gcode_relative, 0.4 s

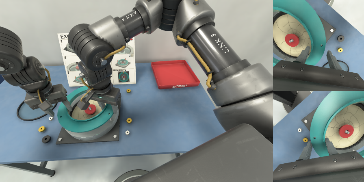R 419 -29 108, -2 -1 -100, 64 77 -2, 45. L 486 161 110, 0 0 -100, -1 100 0, 58. Base. Camera 124 -30 526, 62 -26 -74, -39 -92 0

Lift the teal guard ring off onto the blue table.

T1 G91 G1 X0.0 Y0.0 Z0.0 A0.0 B0.0 C0.0 S34.5
T2 G91 G1 X-0.5 Y-0.2 Z3.3 A0.0 B0.0 C0.0 S59.5
